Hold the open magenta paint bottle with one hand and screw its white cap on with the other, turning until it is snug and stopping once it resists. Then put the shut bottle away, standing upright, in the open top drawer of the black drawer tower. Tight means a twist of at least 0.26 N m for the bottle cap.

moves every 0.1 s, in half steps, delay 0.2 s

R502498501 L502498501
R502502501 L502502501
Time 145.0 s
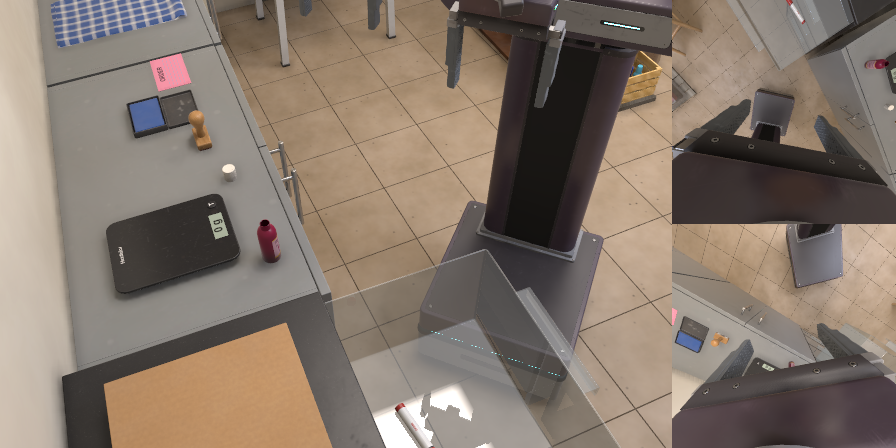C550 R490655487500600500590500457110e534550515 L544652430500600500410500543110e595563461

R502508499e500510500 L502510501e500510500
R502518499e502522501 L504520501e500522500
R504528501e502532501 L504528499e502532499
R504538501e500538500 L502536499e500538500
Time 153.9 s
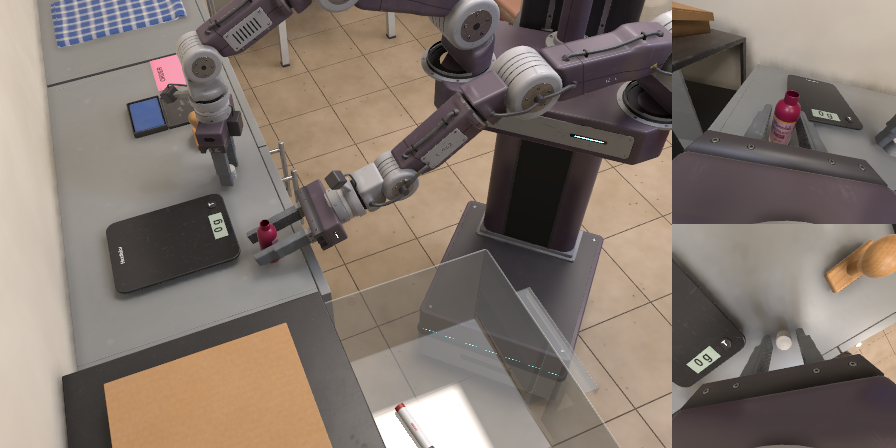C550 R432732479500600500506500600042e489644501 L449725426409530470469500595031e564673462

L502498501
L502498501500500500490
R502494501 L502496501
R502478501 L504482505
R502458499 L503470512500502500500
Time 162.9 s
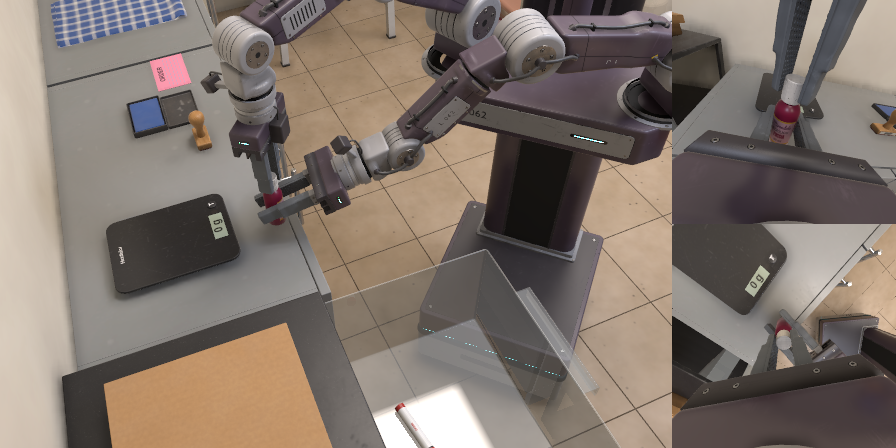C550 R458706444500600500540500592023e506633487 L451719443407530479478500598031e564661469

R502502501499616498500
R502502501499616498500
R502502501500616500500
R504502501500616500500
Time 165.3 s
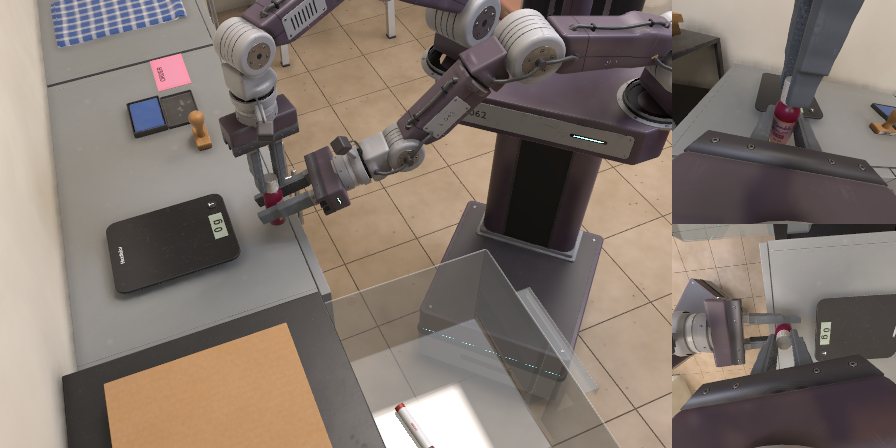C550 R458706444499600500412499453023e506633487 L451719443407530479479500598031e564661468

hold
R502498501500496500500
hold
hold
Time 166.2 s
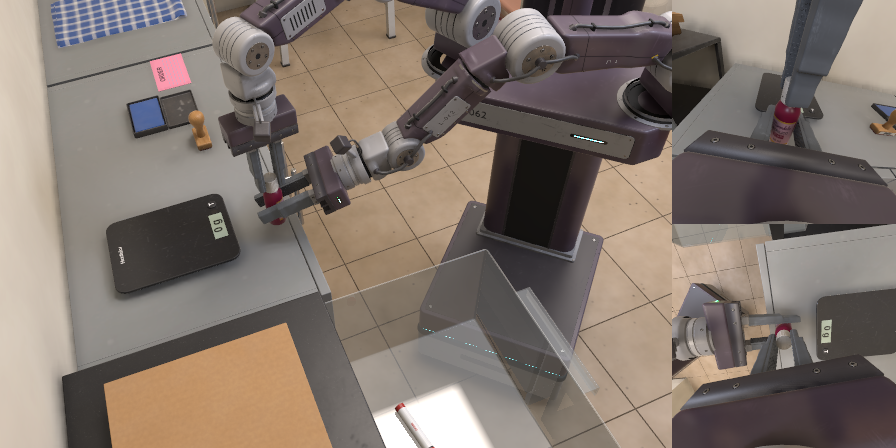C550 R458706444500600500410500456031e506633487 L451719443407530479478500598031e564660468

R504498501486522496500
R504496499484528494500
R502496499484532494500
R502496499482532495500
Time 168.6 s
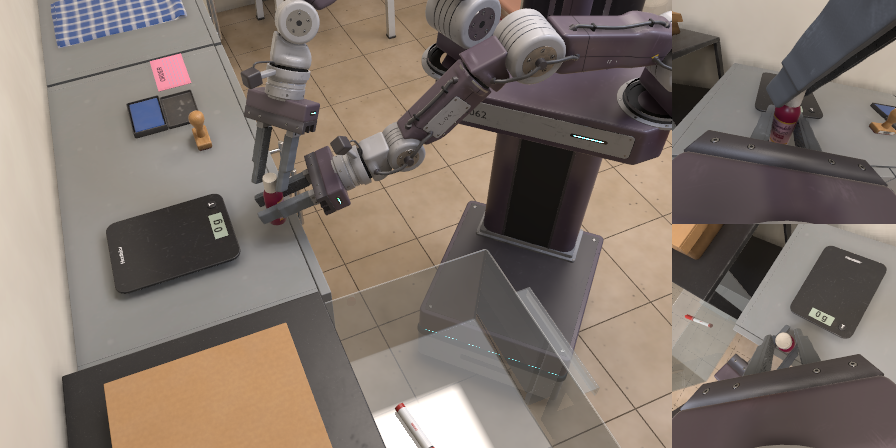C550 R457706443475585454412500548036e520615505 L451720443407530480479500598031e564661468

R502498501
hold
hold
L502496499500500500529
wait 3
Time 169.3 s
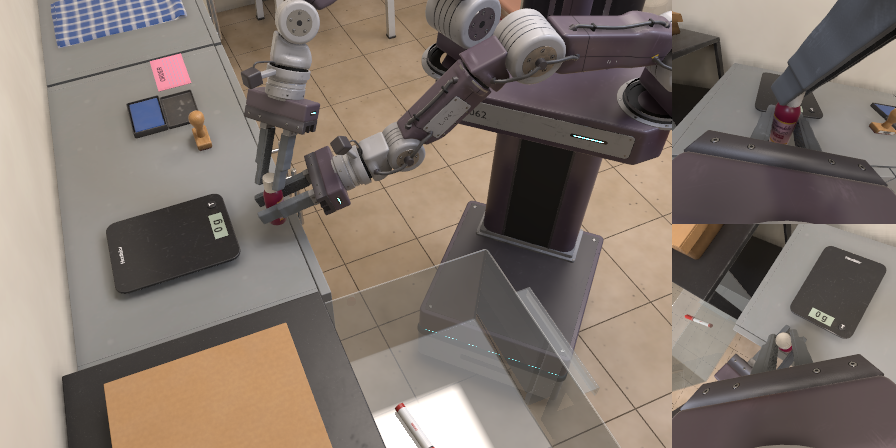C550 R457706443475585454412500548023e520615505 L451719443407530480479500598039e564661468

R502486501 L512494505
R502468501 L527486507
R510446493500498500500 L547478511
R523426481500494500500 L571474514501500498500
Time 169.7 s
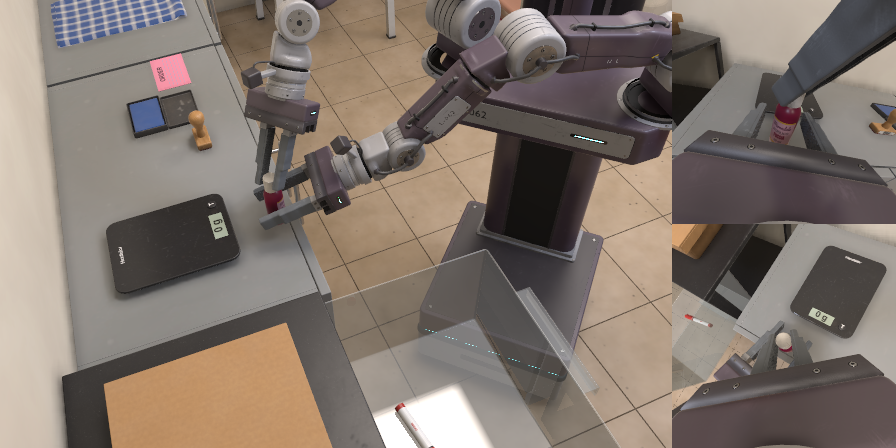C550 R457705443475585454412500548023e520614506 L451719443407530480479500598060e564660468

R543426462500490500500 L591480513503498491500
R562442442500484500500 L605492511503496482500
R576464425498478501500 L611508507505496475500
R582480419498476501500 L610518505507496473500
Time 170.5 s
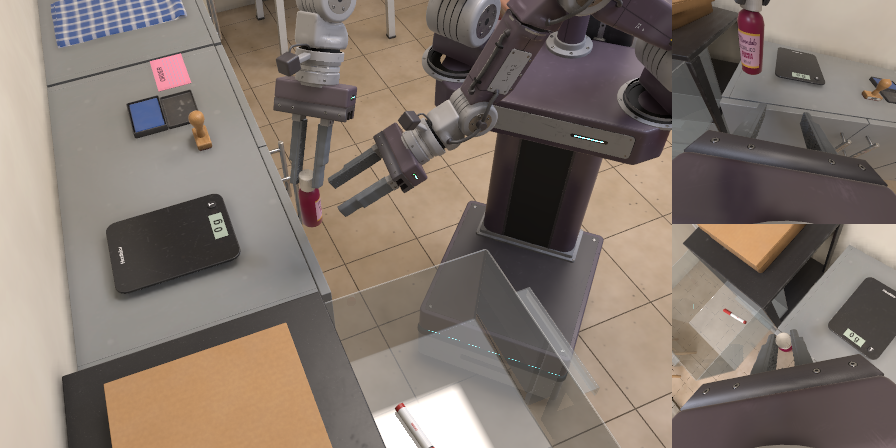C550 R477687423484585451404499530023e529612503 L488718446416550479475500597060e579631470

R586498418498476499500 L614528504510494470500
R586496418498476499500 L616526503508492471500
R586496418498474501500 L614524498509490472500
R586498418498474501500 L610520490510488476500
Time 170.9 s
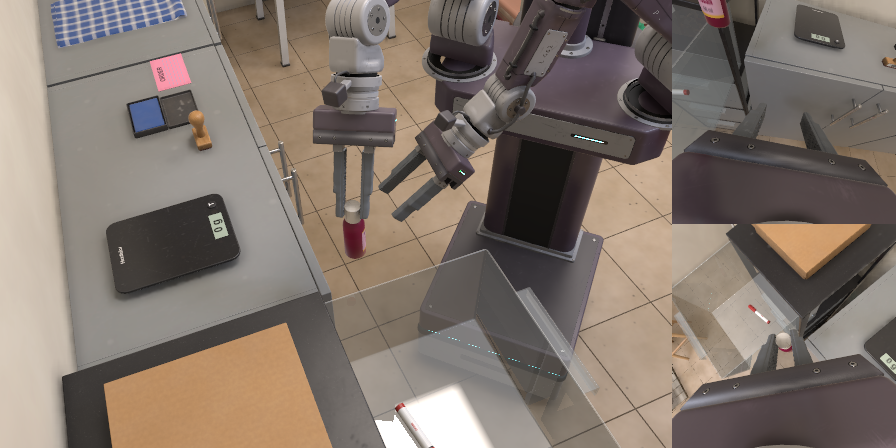C550 R495687405493586449401500512023e530615494 L511724447430568479471500596060e589623470

R586500418498476499500 L593514477507484481500
R584504419498476499500 L570508461503482489500
R580522424498476499500 L545504455502484493500
R572548433498480499500 L528500460501486498500
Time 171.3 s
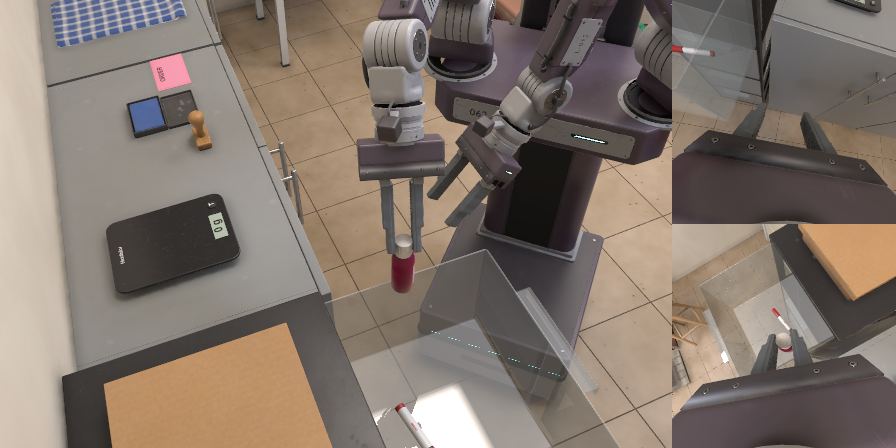C550 R512687388502586449400499495023e532622482 L533728444443579478463499593060e597617470

R557572448498484499500 L515498473
R538592466498488499500
R520606482 L504498499499498498500
R507614496500498500500
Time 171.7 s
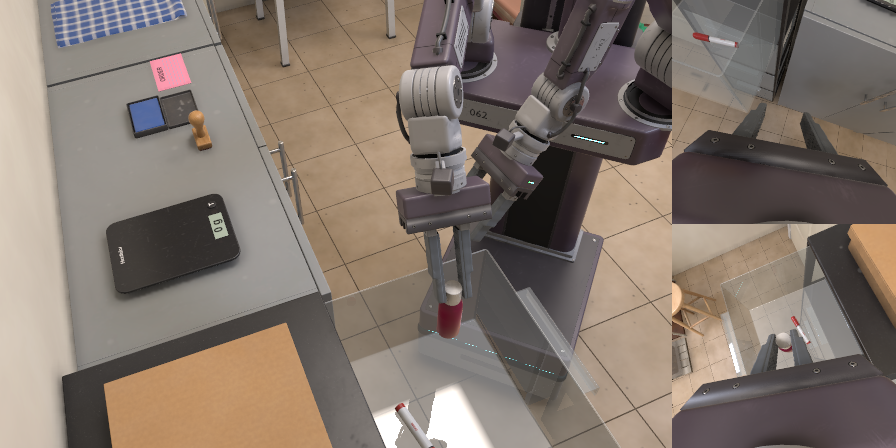C550 R527696373510586449402500480023e535632470 L539729436447581474455499589060e599616467

R501614502
R499610502
R497600503
R497586503
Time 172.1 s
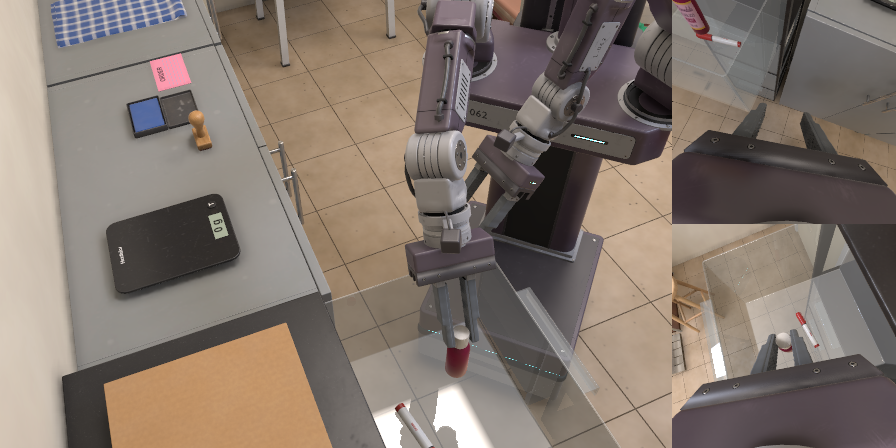C550 R530719371512586450403500477023e534640464 L540729436448581473454500589060e600616467

R499568504
R501548504
R501528502
R501510502
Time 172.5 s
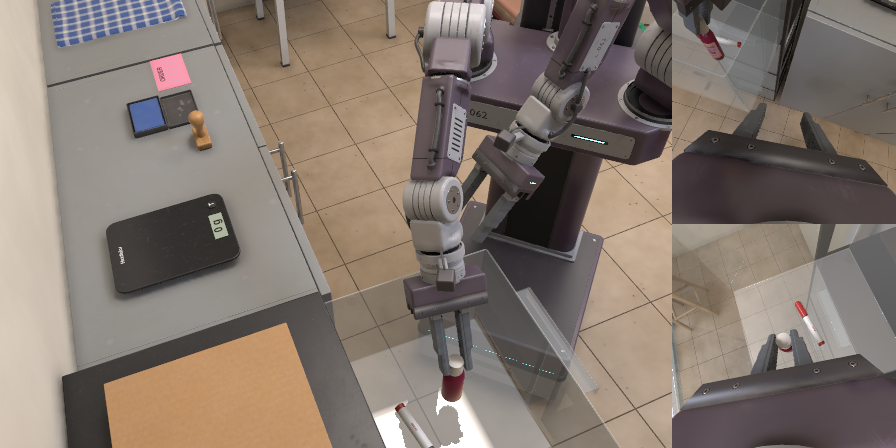C550 R529738371512586450403500478023e533648460 L540729436448581473454500589060e600616467

R501502502
hold
hold
hold
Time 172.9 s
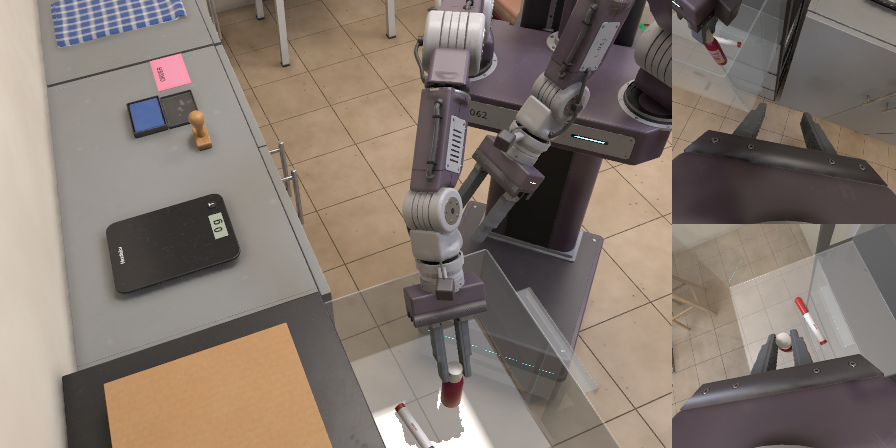C550 R529742371512586450403500478023e533651459 L540729436448581473454500589060e600616467

hold
L499500502
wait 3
R501500502
R501504502
R501508502
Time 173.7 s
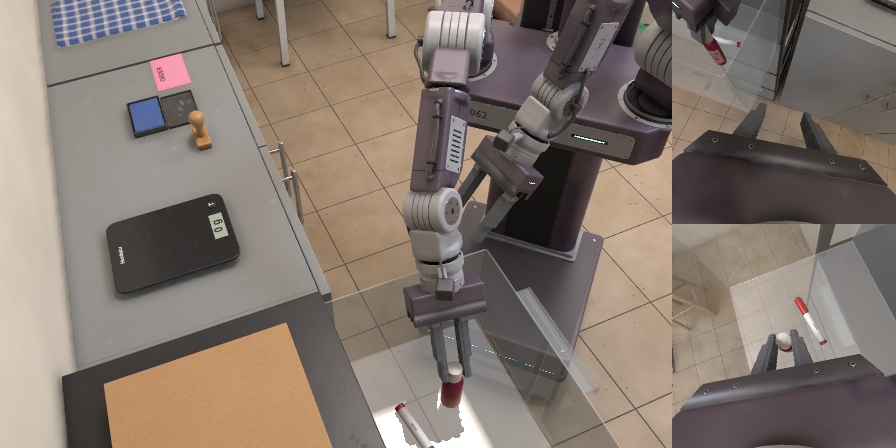C550 R529742371512586450403500478023e533651459 L539729436448581473454500589060e599616467

R500510500
R500510500
R501510502
R501510504
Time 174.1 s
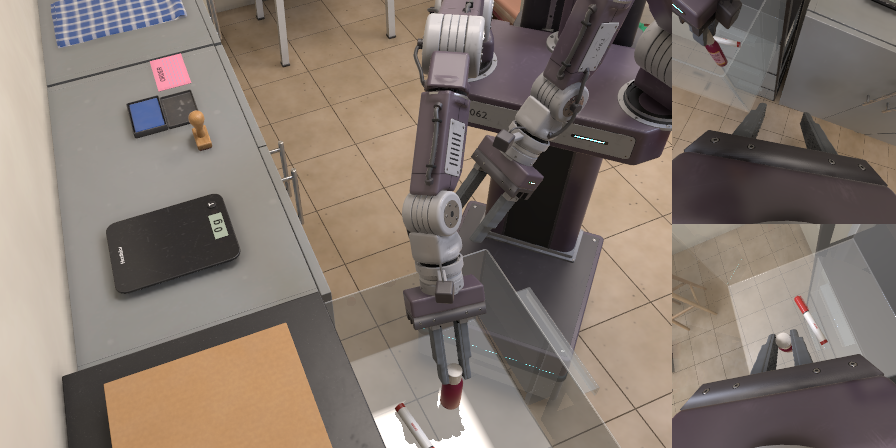C550 R529744371512586450403500478023e533652459 L539729436448581473454500589060e599616467

R501510504
R501498502
hold
hold
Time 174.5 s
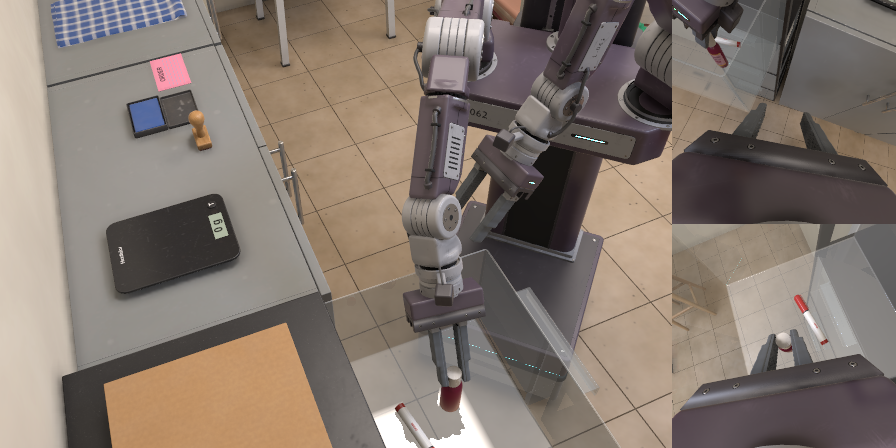C550 R529745371512585449403500478023e533653458 L539729436448581473454500589060e599616467

hold
hold
hold
R502498501500500500523
hold
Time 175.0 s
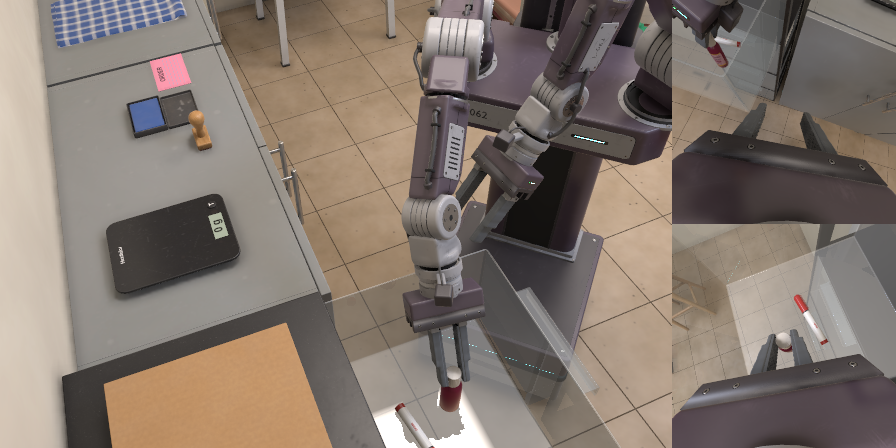C550 R529745371512585449403500478023e533653458 L539729436448581473454500589060e599616467

hold
R501498502
R501496502
R501484502
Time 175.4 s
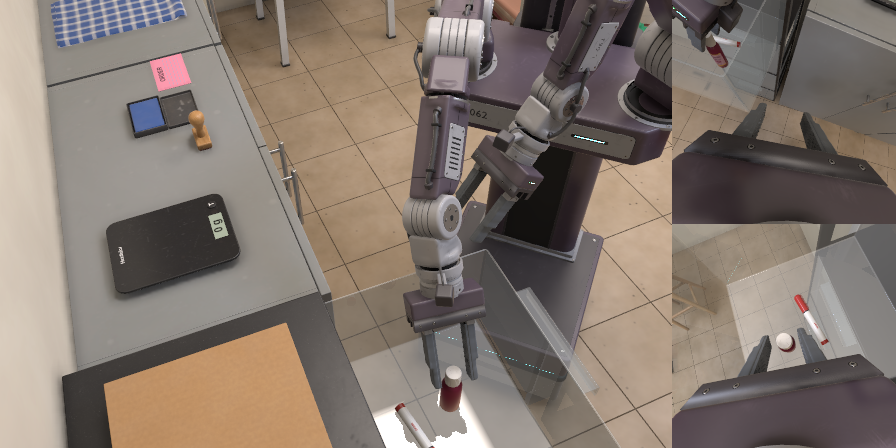C550 R529745371512586449403500478046e533653458 L539729436448581473454500589060e599616467

R501468502500500500504
R501448502
R501432502500500500508
R501418502
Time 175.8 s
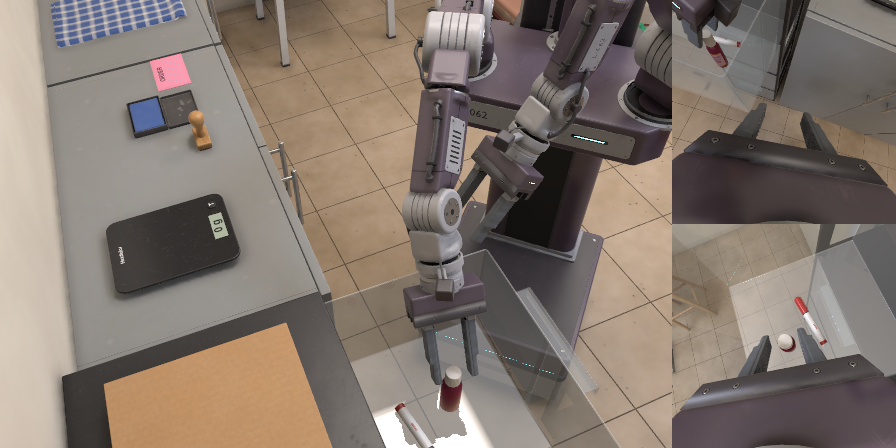C550 R529741371512586449403500478050e533651459 L539729436448581473454500589060e599616467

R501410502500500500503
R501410502
R501416502
R502426501
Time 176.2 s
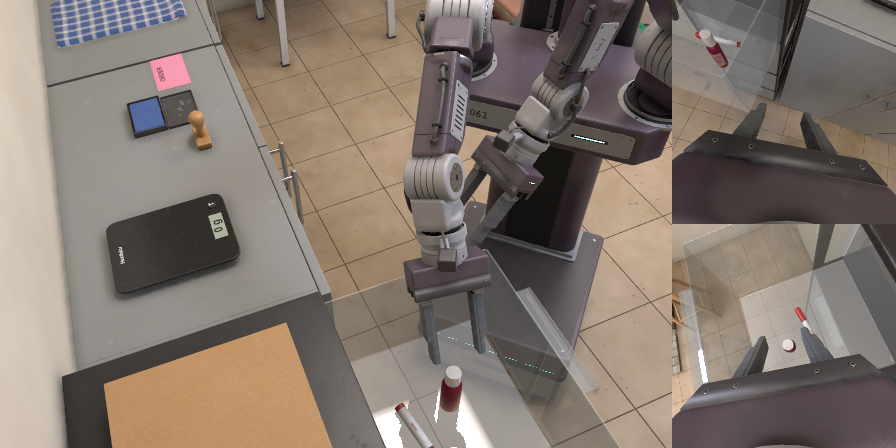C550 R529724371512585449402500478057e534643463 L539729436448581473454500589060e599616467

R502440501
R502456501
R500468500500500500503
R501482502
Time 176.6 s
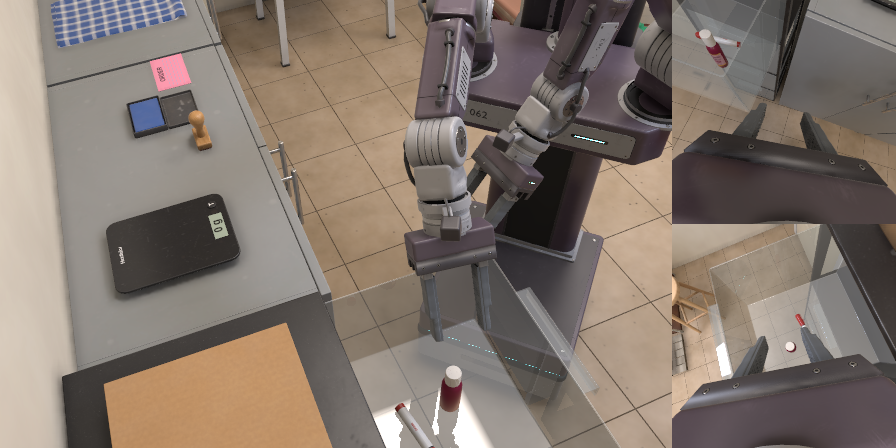C550 R529709371512585449402500478057e535637466 L539729436448581473454500589060e599616467

R501492502
hold
hold
hold
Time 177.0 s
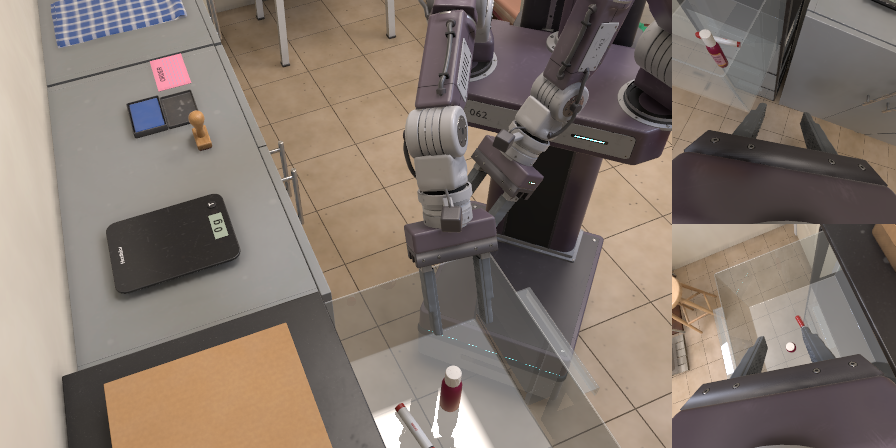C550 R529706371512585449402500478060e535636467 L539729436448581473454500589060e599616467

hold
hold
hold
hold
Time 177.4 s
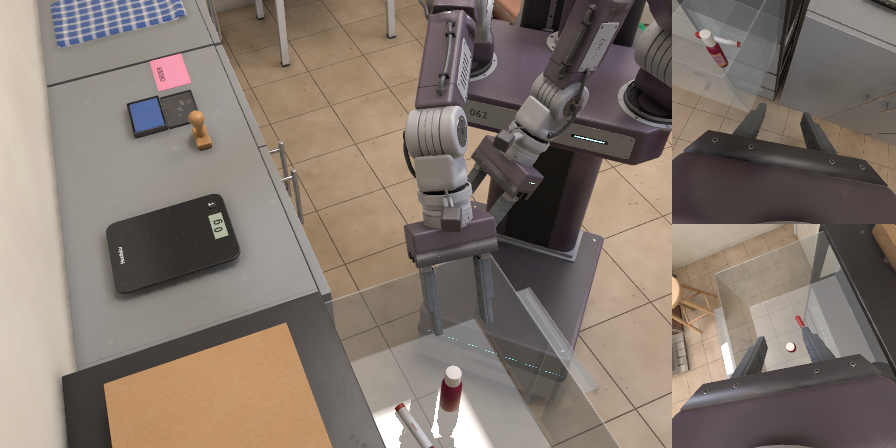C550 R529706371512585449402500478060e535636467 L539729436448581473454500589060e599616467

hold
hold
hold
hold
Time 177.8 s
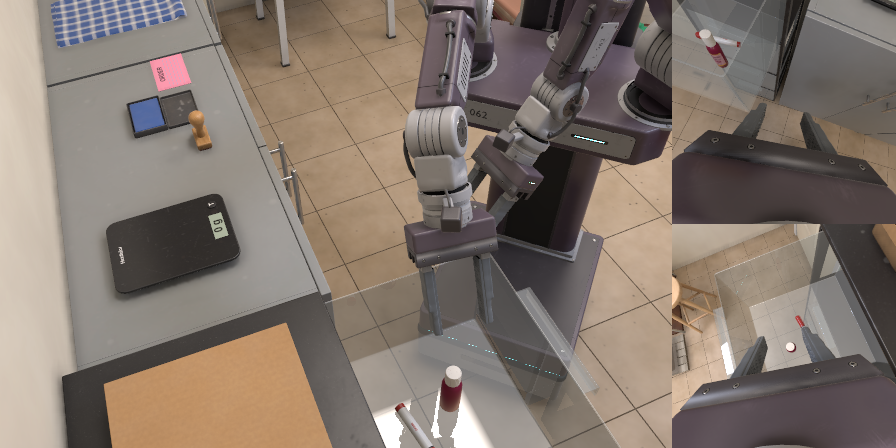C550 R529706371512585449402500478060e535636467 L539729436448581473454500589060e599616467

done
